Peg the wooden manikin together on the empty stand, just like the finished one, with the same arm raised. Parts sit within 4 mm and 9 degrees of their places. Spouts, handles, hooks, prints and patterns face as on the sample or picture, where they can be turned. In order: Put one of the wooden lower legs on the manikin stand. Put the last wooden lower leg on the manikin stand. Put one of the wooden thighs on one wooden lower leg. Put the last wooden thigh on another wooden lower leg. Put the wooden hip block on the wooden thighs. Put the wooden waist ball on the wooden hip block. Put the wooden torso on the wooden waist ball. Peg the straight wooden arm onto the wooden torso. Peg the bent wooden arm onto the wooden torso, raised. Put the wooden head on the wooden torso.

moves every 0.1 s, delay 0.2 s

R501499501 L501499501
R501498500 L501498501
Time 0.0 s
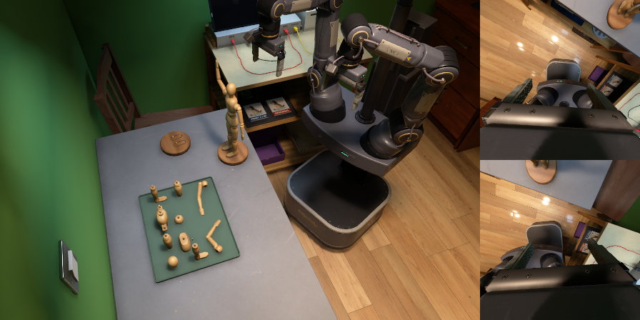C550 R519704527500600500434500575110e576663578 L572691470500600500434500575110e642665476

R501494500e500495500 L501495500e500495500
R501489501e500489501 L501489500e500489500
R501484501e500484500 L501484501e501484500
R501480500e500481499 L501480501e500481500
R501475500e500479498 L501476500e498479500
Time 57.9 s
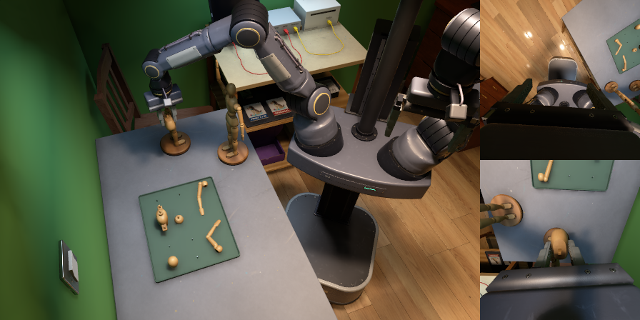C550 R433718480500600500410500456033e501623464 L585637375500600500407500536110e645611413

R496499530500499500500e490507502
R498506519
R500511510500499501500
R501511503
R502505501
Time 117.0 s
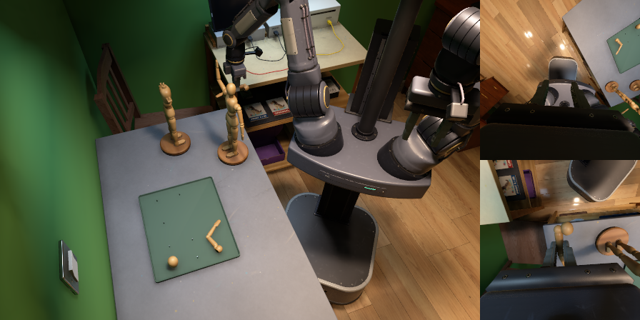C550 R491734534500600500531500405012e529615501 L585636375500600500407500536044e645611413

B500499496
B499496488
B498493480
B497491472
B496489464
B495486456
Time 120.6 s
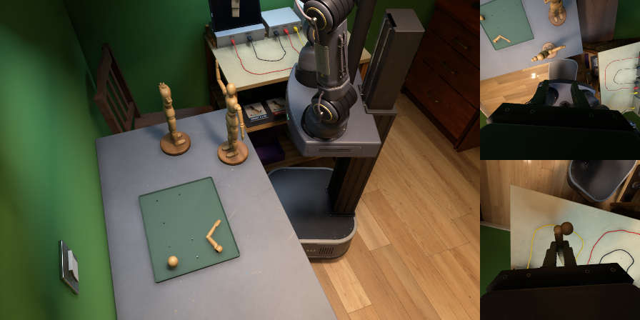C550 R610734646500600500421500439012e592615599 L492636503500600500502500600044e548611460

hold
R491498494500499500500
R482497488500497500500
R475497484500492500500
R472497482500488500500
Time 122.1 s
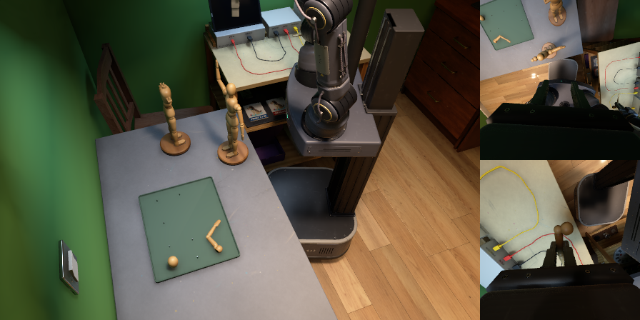C550 R573730623501600500503500400012e536616583 L492636503500600500502500600044e548610460

R471497481500470500500e493502461
R471497481500470500500e498501459
R471497481500471501500e503501462
R471497482500470501500e507501462
R472497482499470500500
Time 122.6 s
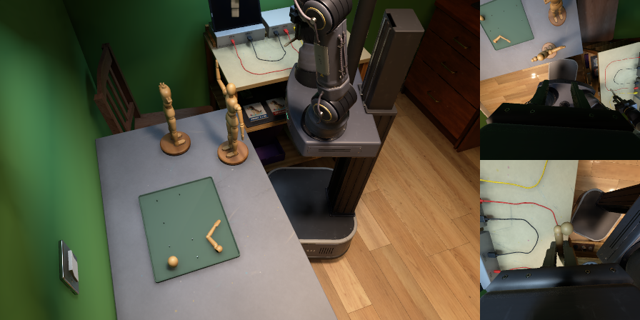C550 R557729613501600500557500418012e533617561 L492636503500600500502500600044e548611460

R471497481499470500500
R471496482500471501500
R471496482500470501500
R472497482500470501500e524495486
R471497482500471500500e525493493
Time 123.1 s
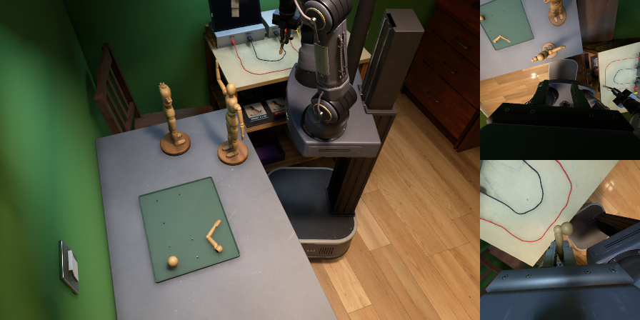C550 R540727603501600500593499463012e540618544 L492636503500600500502500600044e548611460

R471497482499471500500e521495497
R471497482499470501500e516497499
R471497482499470501500e513496501
R471496482500470500500e509495504
R471496482500470500500e506496506
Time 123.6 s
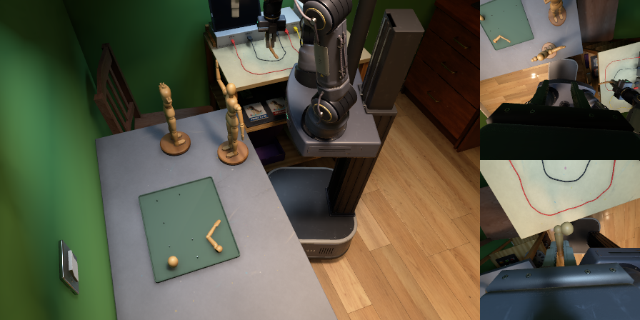C550 R524726593501600500598499519012e551615541 L492636503500600500502500600044e548611460

R471497482499471501500e503496508
R472497482499471501500
R472497482500471501500
R472497483500471500500
R471496482500470500500
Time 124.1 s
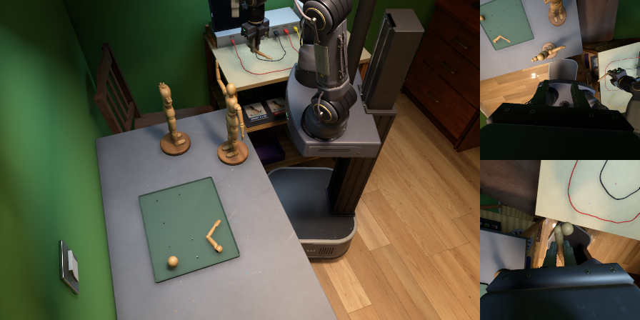C550 R507724583500600500572499569012e552614545 L492636503500600500502500600044e548611460

R471496482500470501500
R471497482500471502500
R470497482500471503500
R469496482499474508500e494500508
R467496481498477513500e500497512
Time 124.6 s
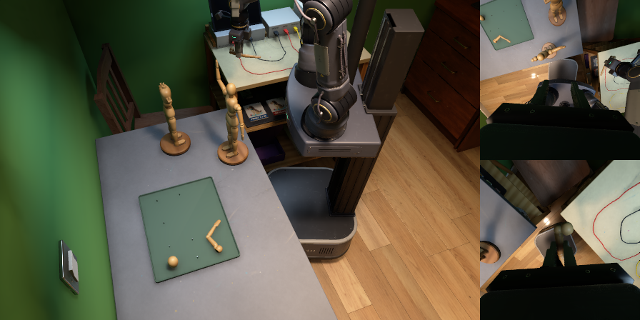C550 R491723573498600501524500597012e547614549 L492636503500600500502500600044e548611460

R467496480497480518500e502495521
R468496479495483521500e502494529 L501500500
R468495477492485522500 L496505501500501500500
R471493477491486521500 L489511502
R477493480491489518500 L485516504500503500500
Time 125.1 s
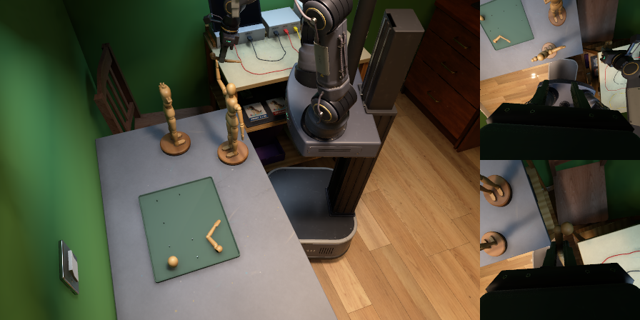C550 R472721561468594487485508599012e547611562 L491637503500600500503500600044e547611460

R484494483491492515500 L484518504500506500500
R487494484492494513500 L484518503500507500500
R489494486493495511500 L485516502500506501500
R492495489494495508500 L488513501500504501500
R495496491495496506500 L491510502500503500500
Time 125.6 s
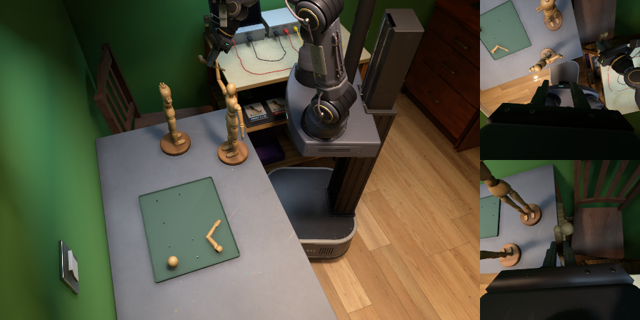C550 R462718551447579468467516593012e543613585 L482647505500600500512500599044e543612462

R496496491495497505500 L492509502500503500500
R497497491496497505500 L492508501500504500500
R497497491496496505500 L492508501500504500500
R496496491496496505500 L492509501500503501500
R496495491495497506500 L492509501500503501500
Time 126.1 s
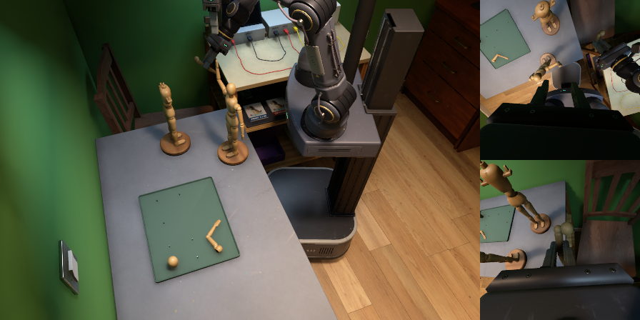C550 R459717547442570458459519589012e539620602 L476652506501600500519500598044e539613463

R495494486493496507500 L489513502500505500500
R492491482490494510500 L483519504500507500500
R490489478488492512500 L479522504500508500500
R490487474485491513500 L475525504501509500500
R491485468482490514500 L471530504501511500500
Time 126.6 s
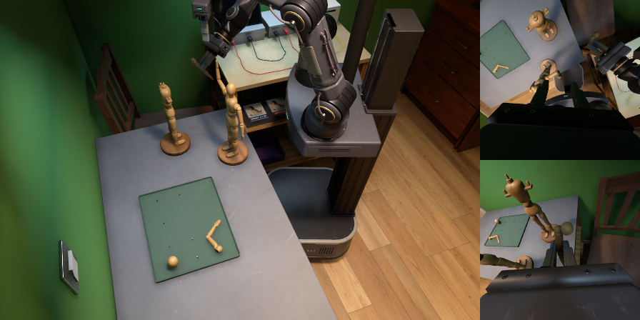C550 R455714539438554443447525581012e531644627 L468661508501600499529500596044e533615466

R492483462480489514500 L467534505500512501500
R493482458478487513500 L466536505500513501500
R494483457481489510500 L470532504500511500500
R494485456486491507500 L474528503500509500500
R496488462492494504500 L480521503500506501500
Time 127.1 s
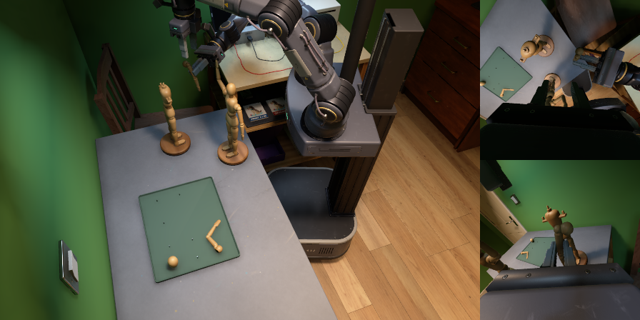C550 R450705519444514418426535557012e518689636 L450679511501600500549500587044e518624472

R498492474496497502500 L487513502501503501500
R500495486 L494507501
R500498494
hold
hold
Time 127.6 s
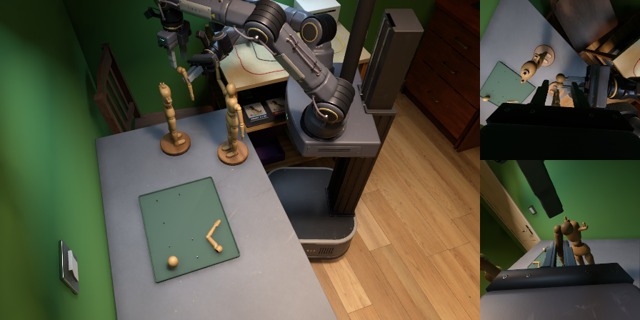C550 R448701507448505414421536550012e510698629 L443687512500600500554499584044e512629474

hold
hold
hold
R502500500 L501499500
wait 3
L501506499499500500500
L501512500499499500500
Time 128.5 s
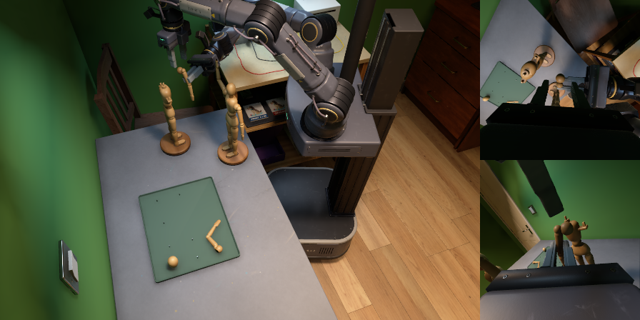C550 R448702507448506414421537550012e510698629 L443686512500600500554500584044e512629474

L501518500
L501519499
L501516499
L501511499
hold
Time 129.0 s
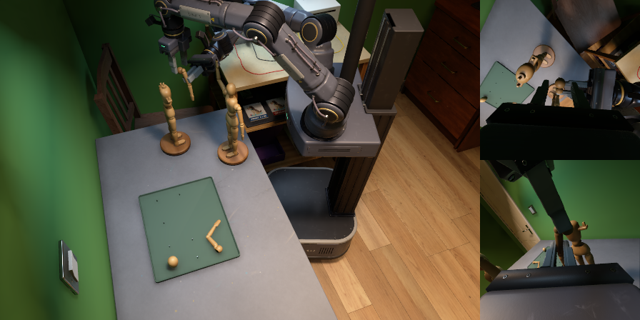C550 R448702507448506414421537550012e510698629 L443695512500600499553500585044e511630474

hold
hold
L501499500500500500460
L501500500500500500460
L502500499500500500460
hold
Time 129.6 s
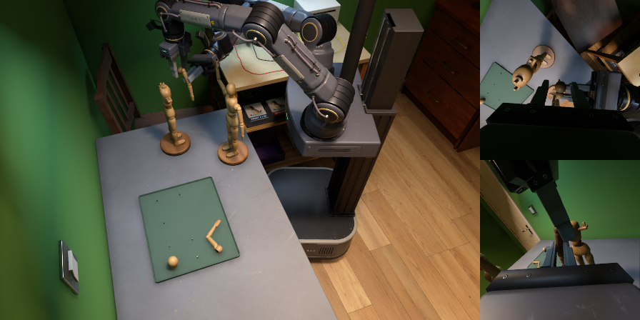C550 R448702507448506414421537550012e510698629 L443697512500600499553500585044e511630474

L501499499500500501470
hold
hold
hold
hold
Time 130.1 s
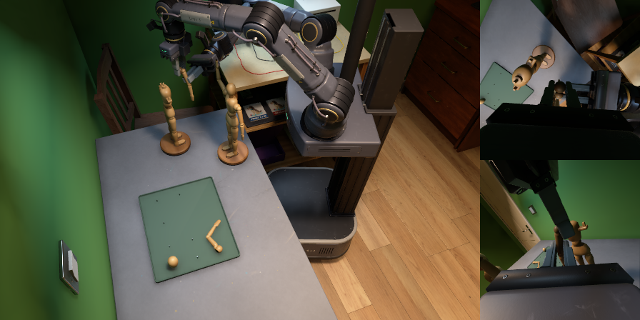C550 R448702507449506414421537550012e510698629 L443697512500600499554500584021e511630474

hold
R501499500500500500540
R501499500500500500540
R501499500500500500540
R501499500500500500540
R501500499500500500527
hold
R502499499
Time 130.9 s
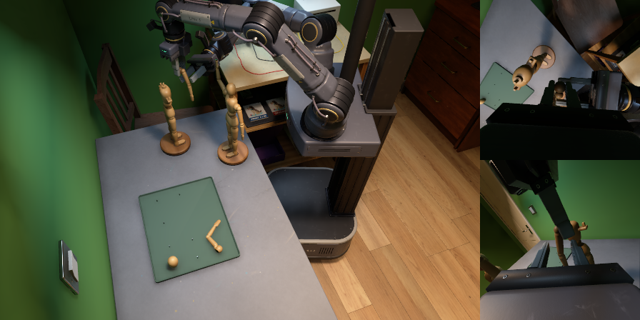C550 R448702507449505414421537550052e510698629 L443697512500600499553501584021e511630474

hold
hold
hold
R503499503
R506499509
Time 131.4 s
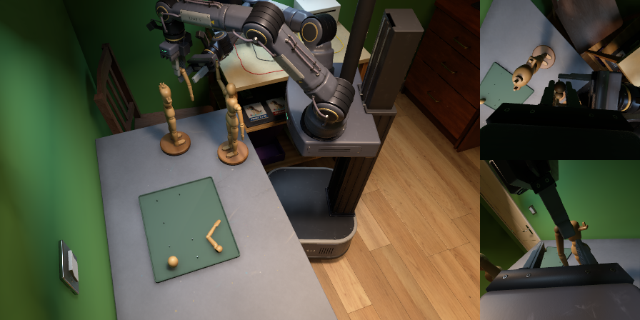C550 R448702507449505414421537550062e510698629 L443697512500600499554501584021e511630474

R510498515
R514498520
R514498520 L501499499500496500500
R511498515 L499499498500489500500
R507499507 L497499498500479500500
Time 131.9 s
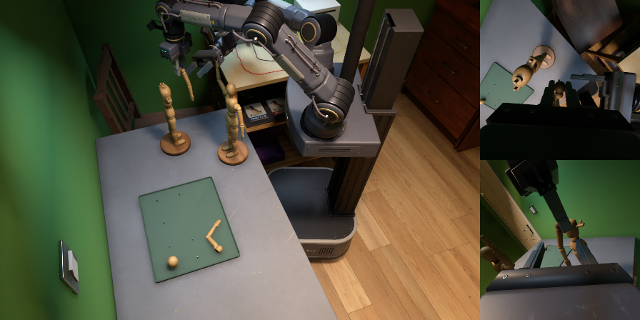C550 R453701516448506415421537550062e518696636 L443697512500600499552501586021e511630474

R503499502 L497500497500468500500
R501499500 L497500497500462500500
L496499497501460500500
L496499497500459500500
L495500496500459500500
